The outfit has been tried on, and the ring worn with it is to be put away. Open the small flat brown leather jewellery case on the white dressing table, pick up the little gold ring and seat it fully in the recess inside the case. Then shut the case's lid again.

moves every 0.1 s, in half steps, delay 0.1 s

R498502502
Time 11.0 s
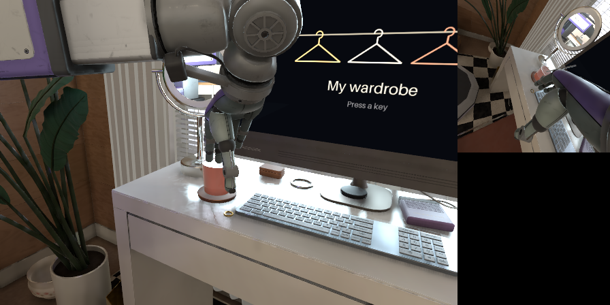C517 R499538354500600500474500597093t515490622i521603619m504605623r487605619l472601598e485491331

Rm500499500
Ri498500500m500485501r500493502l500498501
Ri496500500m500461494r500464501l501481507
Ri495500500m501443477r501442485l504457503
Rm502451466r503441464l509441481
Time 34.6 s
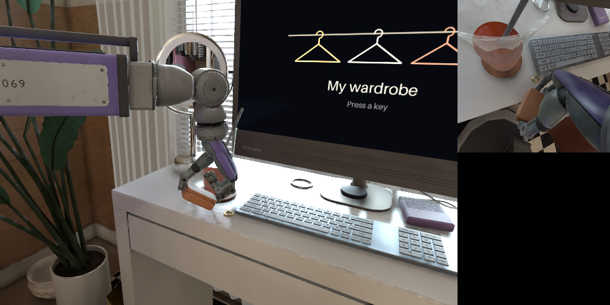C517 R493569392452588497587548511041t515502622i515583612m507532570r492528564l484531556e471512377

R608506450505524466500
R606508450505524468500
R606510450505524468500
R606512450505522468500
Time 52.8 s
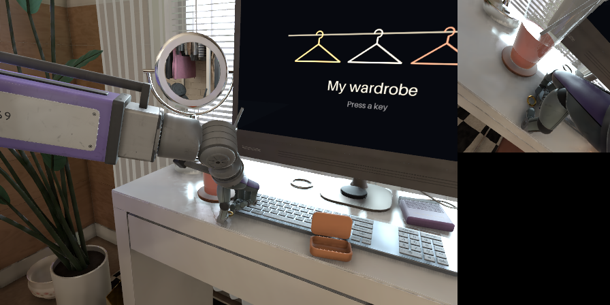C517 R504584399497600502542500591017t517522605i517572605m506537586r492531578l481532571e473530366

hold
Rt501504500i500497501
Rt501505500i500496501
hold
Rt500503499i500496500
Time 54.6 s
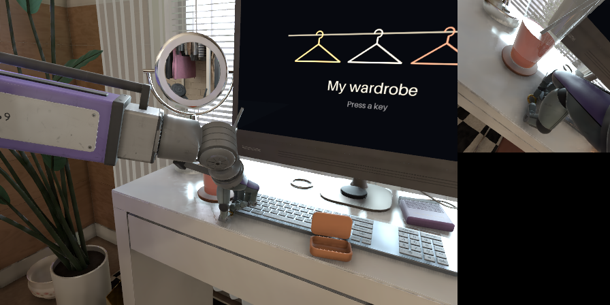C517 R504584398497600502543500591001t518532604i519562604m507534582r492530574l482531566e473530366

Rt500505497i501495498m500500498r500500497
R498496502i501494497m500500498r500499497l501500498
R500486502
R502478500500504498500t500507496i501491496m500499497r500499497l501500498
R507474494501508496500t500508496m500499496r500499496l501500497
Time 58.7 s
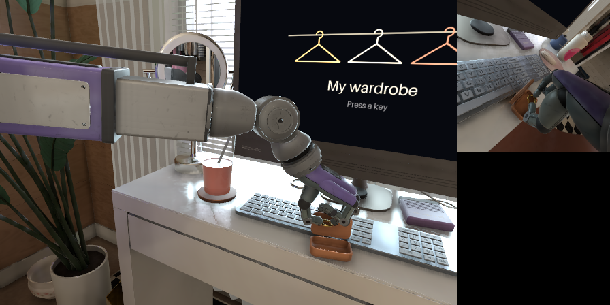C517 R547571366498600502600502495000t518532605i519562605m507533570r493528564l483531557e496519360

R509522494499512513500
R507518496498510509500
hold
R498504502498502502500
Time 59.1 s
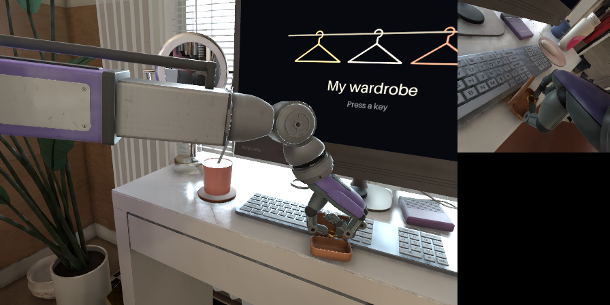C517 R549575364490600501599510487000t518532605i519562605m507533570r493528564l483531557e501521361

hold
R498500500
hold
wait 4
R498514502
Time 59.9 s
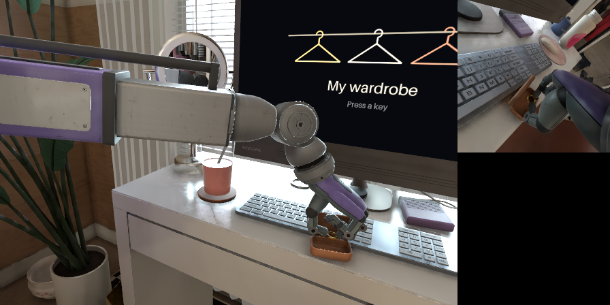C517 R549575364489599501599511487000t518532605i519562605m507533570r493528564l483531557e501521361

R499526504502498500500
R498532502
R498526500
R498516500
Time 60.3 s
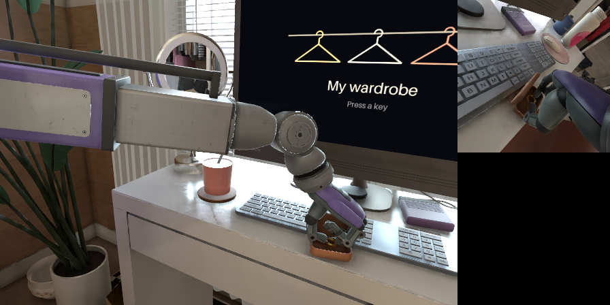C517 R549580365489599502599511488000t518532605i519562605m507533570r493528564l483531557e501525361

hold
hold
hold
Rt500503499i501496498
Rt500499500i500499500r500500501l500500501
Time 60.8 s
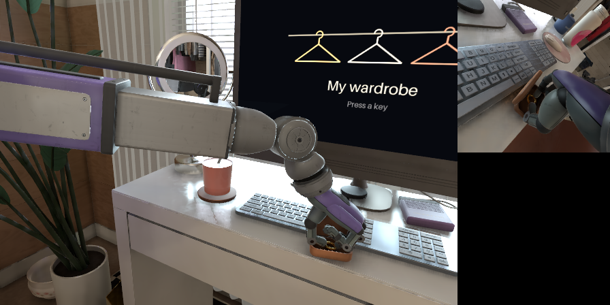C517 R549581365490599502599511488000t518532605i519562605m507533570r493528564l483531557e501526361

Ri500501500r500500501l501500500
Rr500500499l501500500
Rt500499500i500502500m500500501r499500500l500500501
Rt500496500i499505501m500501508r499501505l500499505
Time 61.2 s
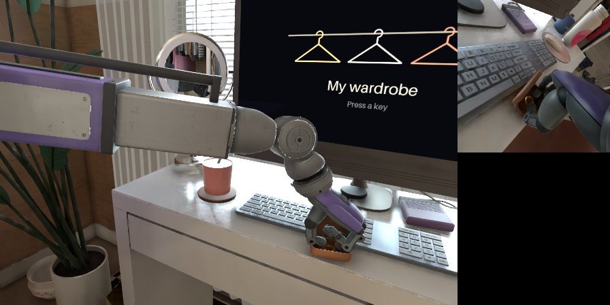C517 R549581365490599502599511488001t518531605i519563605m507533570r493528565l483531557e501526361

Rt499497499m500502509l499500509
Rm500502509r499503507l500500506
Rm499502508r499502507
Rm500501503r500501506l501501502
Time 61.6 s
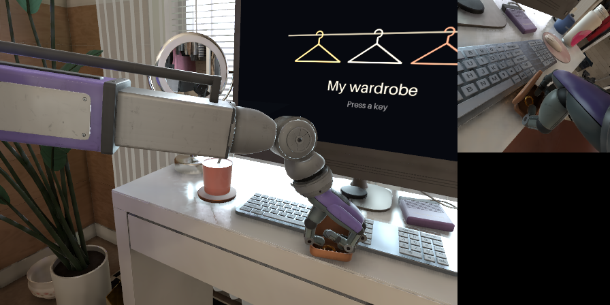C517 R549581365490599502599511488007t517528604i518567606m507535581r491531573l482530564e501526361

Rm500501503l500501502
Rm500501503r500501502l500502506
R498490502
R498476502m500501502
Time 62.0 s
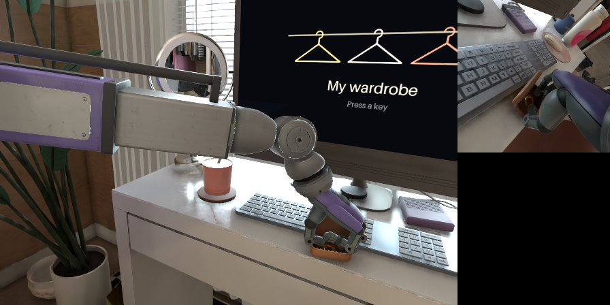C517 R549580365489599502599511488008t517528604i518567606m506536585r491532578l482532569e501525361

R498464500m500501502
R498466500l500500501
R498474500
hold
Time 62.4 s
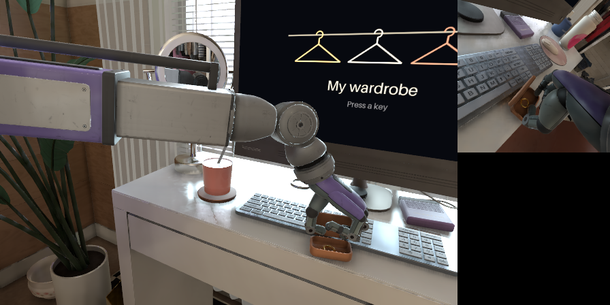C517 R549574365490599502599511488008t517528604i518567606m506537587r491532578l482532570e501520361

hold
hold
R501494504496502499500t500498500i500501499
R501488506490502500500t499495501i499505500
R502482508488502501500t499492502i499508500
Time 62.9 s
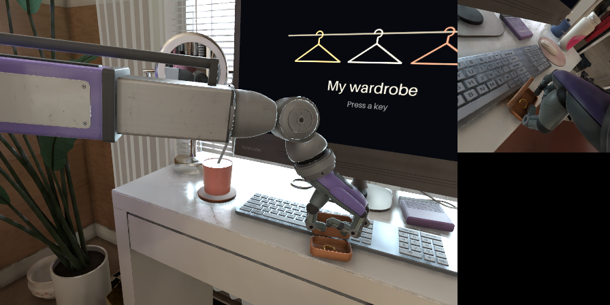C517 R549572365490599500599510487010t517527604i518568605m506537587r491532578l482532570e501518362

R502484508488504501500t499491503i499510500
R504482507488504501500t498489505i498510505
R504484507488504501500t498489509i498510510
R504484507487502499500t499490511i499510513
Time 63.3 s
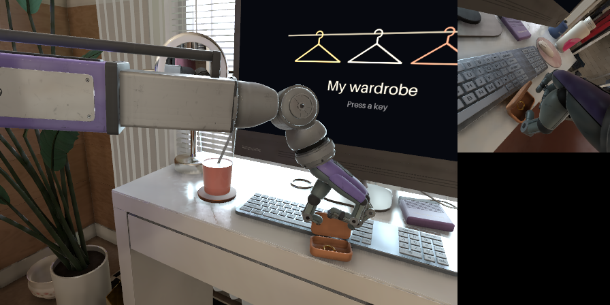C517 R550569366489599492598510484028t516515609i516581609m506537587r491532578l482532570e503516367

R502486508489502498500t500490511i500508511
R502486508490504500500t500490507i501507505
R504486507488504501500t502491503i500509500
R504486507488504501500t502493501
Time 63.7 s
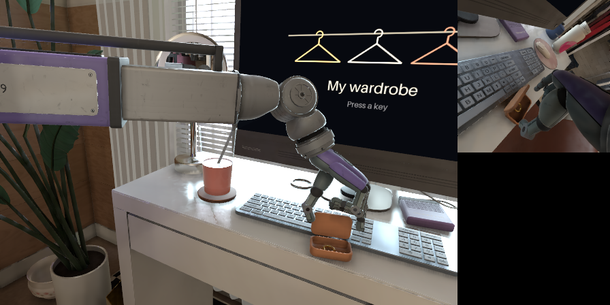C517 R551566367489598485598508481048t515502621i515592621m506537587r491532578l482532570e504514372

R502486508488502501500i500504499
R502488510488502501500t499498500
R503492512488504501500t498500500
R503494512488504501500
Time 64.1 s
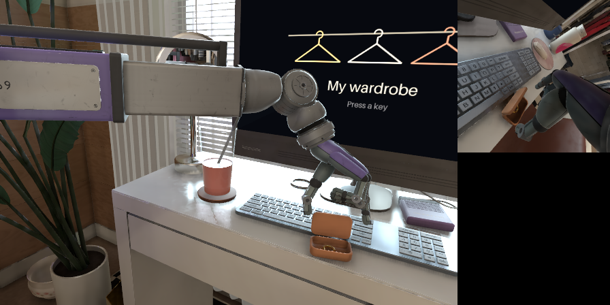C517 R552563368488597478597507479056t516496622i515598620m506537587r491532578l482532570e505512377

R501494512488504501500
R501496512488502501500
R499498516488502501500
R499502516490502500500
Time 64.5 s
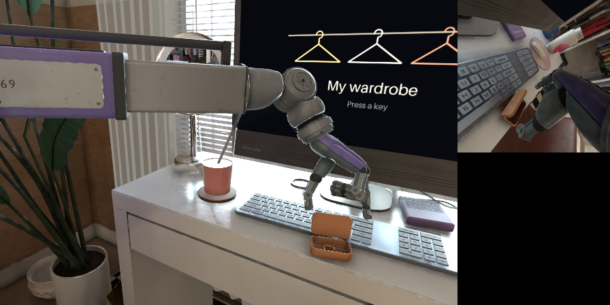C517 R552562370487595470597506476055t515497622i515598620m506537587r491532578l482532570e507512382

R499502516490502500500
R499504516488502501500
R500508518488504501500
R499516513490504500500
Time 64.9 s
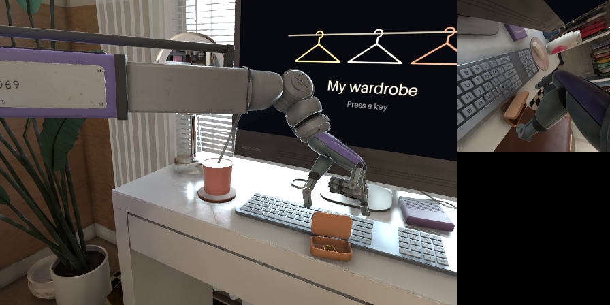C517 R552562373486592463597504474055t515497622i515598620m506537587r491532578l482532570e508514389

R497524507
R498532500
R497536497
R497524497
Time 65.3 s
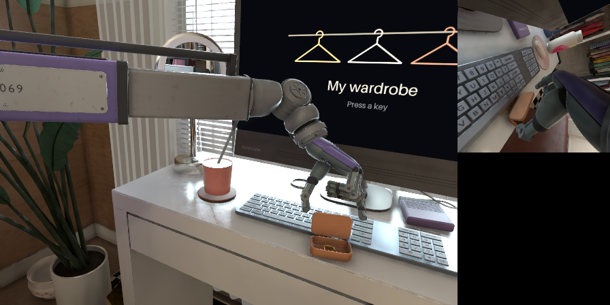C517 R552567374486591461596503473055t515497622i515598620m506537587r491532578l482532570e508519390

hold
R498502500
hold
R498502500498500500500
hold
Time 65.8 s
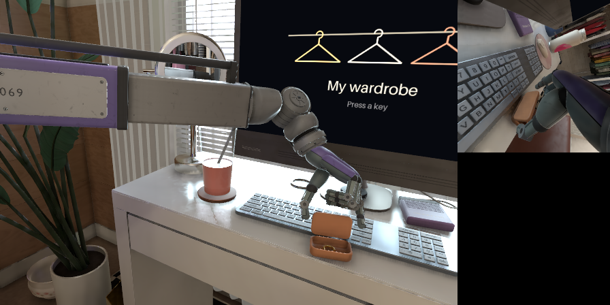C517 R552569374486591460596503473055t515497622i515598620m506537587r491532578l482532570e508520390

hold
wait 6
Rt500502500i500495501
Rt500505500i500488494
Rt500505500
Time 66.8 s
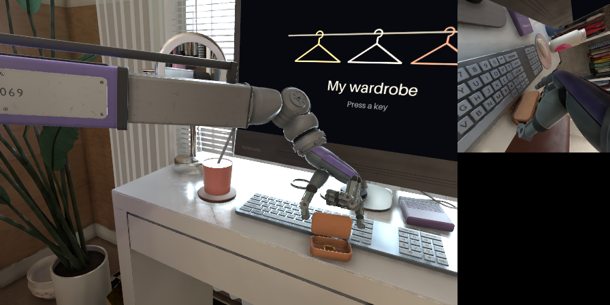C517 R552569374485590460596503473050t515499622i515592620m506537587r491532578l482532570e508520390

Rt500505500i500493493
Rt500504499i500495493
Rt500503500i500497501
Rt500507501i501494503m500499497r500499497l501500498
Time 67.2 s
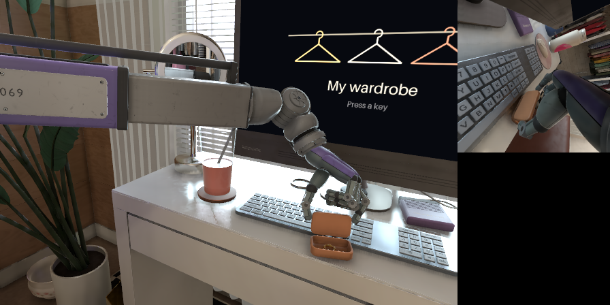C517 R552569374485590460596503473044t515502621i515586612m506537587r491532578l482532570e508520390

Rt500511501i501490503m500498496r500499496l501499496
Rt500512500i501489500m500498496r500499496l502499496
Rt500514500i501488496m500498496r500499496l502499496
Rm500498496r500499496l501499496
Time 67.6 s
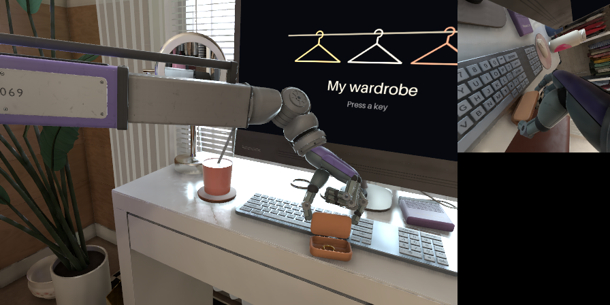C517 R552569374485590460596503473041t515503622i515584615m506534582r492531574l483531565e508520390

Rm500499496r500499496l501499496
Ri501490498m500499496r500499496l501499496
Rt502514500m500499496r500499496
R498500498504500499500m500499496r500499496l500500498
R496498491511500495500m500499496r500499496
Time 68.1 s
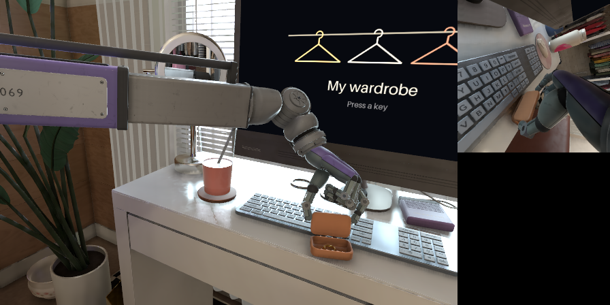C517 R552569374485590460596504473040t515503622i515584613m507533576r492529569l484530560e508520390

R494498483521500493500t501514500m500499496r500499496l500501499
R491498477529500492500
R490500472533500491500m500500497r500500496l500501499
R490504472533500491500
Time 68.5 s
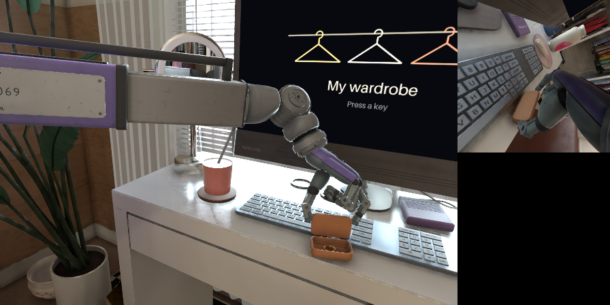C517 R551569371489596474596504473040t515503622i515584613m507532572r492528566l483530558e504518380

R492510471533500491500
R492514473533500491500
R491518475535500490500
R491520477535500490500
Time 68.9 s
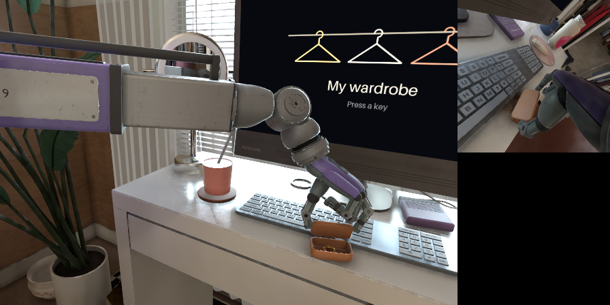C517 R550571366494600495596504474040t515503622i515585613m507532570r492528565l483531557e500519366

R494522481532500489500
R495522485530500489500
R495520489529500492500
R496518491523500493500
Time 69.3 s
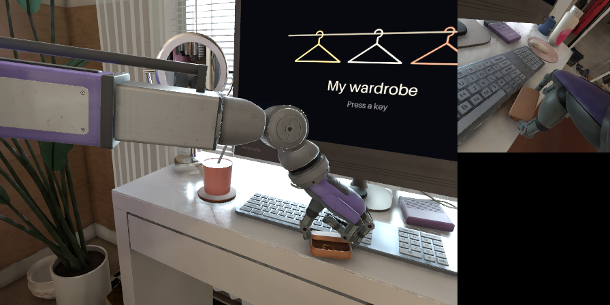C517 R549575363501599517597504475040t515503622i515584613m507532570r492528565l483531557e496523355

R497512495513500495500
R498506498505500497500t500513500m500501499
R498502500502500500500
R498502502
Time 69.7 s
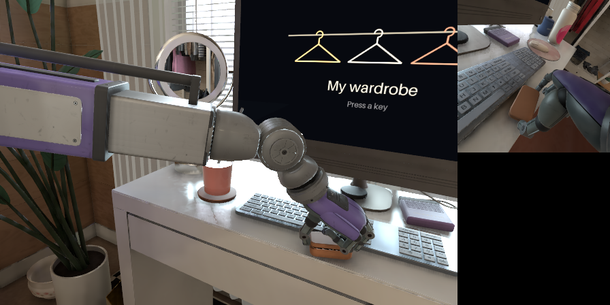C517 R549576363503597526597503475040t516503622i515584613m507532570r492528565l483531557e495526352

hold
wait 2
Rt502507500i501494499
Rt500501500i500499500r500500499
R498500500t502499501i500500501r500499500
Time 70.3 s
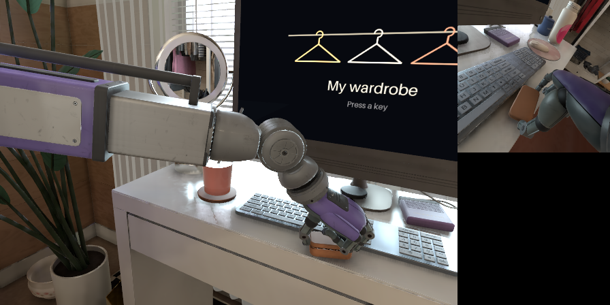C517 R549576363503597526597504475041t516503622i515585613m507533570r492528565l483531557e495526352

Rt499500501i500501502r499500500
Rt499500501i500501503r500501500
Rt499499501i500501503r500501500
Rt500496500i500504507r500500499
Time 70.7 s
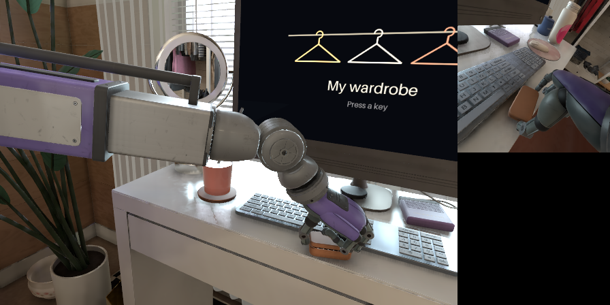C517 R549576363503597526597503475044t516501623i515587615m507533570r492529565l483531557e495525352

Rt500495499i501506505m500501508r500500504l500499504
Rt499497499i500505503m500501511r500499506l500500504
Rt499500500i500504500m500502511r499502509l500501509
Rt500502500m500503508
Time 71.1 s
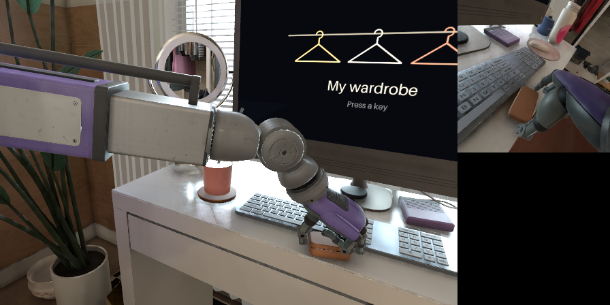C517 R549576363503597526597503475051t515497622i515593621m507533579r492528570l483531561e495525352

Rt500502500m500502506r500501504l500501504
R498502502498502500500r500501503l500501502
R499502504490502502500m500501502l500501502
R499504504485504505500l500501504
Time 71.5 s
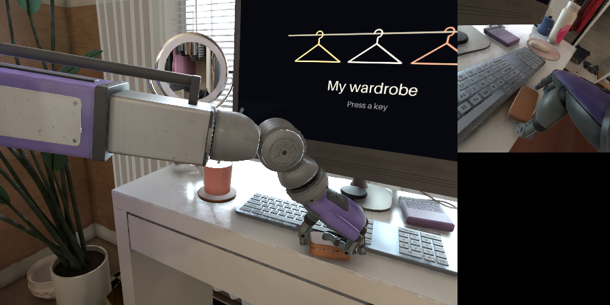C517 R549576363503597525597504475051t515499622i515595621m507536586r492530577l483532567e495525353

R499502506483504506500r500501501
R501502504483504506500
R499502504482504504500
R499502506482504504500l500500501
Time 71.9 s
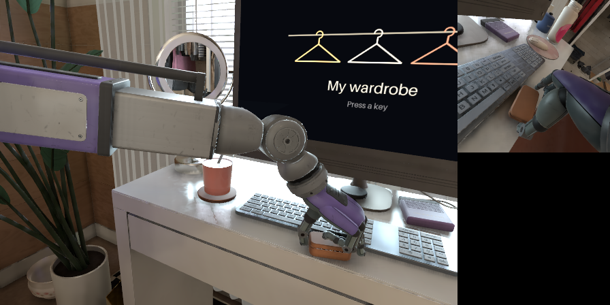C517 R549577363500599514596504472052t515499622i515595621m507536586r492532578l482532570e497524358

R499502506483506506500
R501502506483506506500
R499504506481504506500
R499504504483504506500
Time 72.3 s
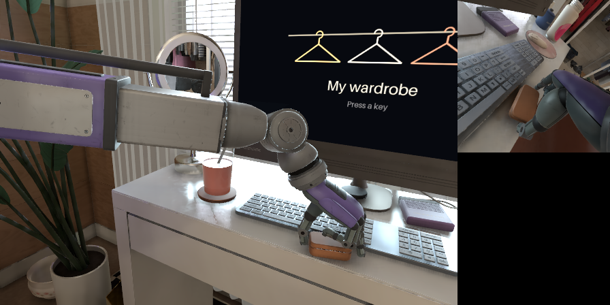C517 R549577364497600503595504468052t515499622i515595621m507536586r492532579l482532570e499524365

R499502504484504503500
R498502502488504503500
R498502502
hold
